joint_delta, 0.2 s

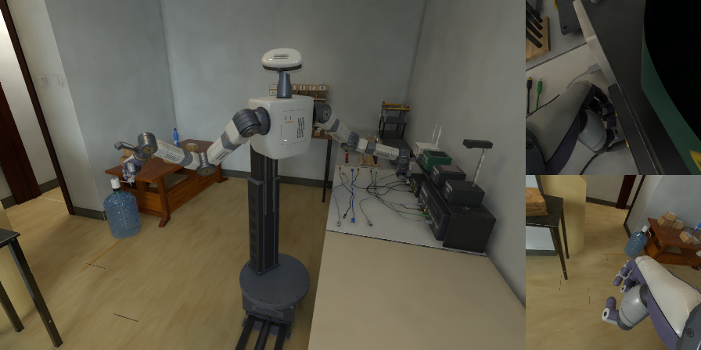R joints -44 15 103 109 8 -106 87, -190 -692 243, 5 -33 -94, -99 -13 0, 11, tips 17 28 106, 17 66 108, 7 43 74, -10 40 66, -21 39 59. L joints -3 54 17 54 24 -65 107, 331 808 16, 36 5 -93, 60 -77 19, 0, tips 15 -40 105, 18 -59 109, 6 -45 62, -10 -44 56, -22 -42 51. Torso joints 786. Base. Camera 1030 -827 719, -75 54 -39, 58 81 -1

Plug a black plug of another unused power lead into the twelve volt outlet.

R500501499498500501500501t500500500i500500500m500500500r500500500l500500500 L498500501504501498501500t506478482i506527480m500500500r500500500l500500500 B500500500
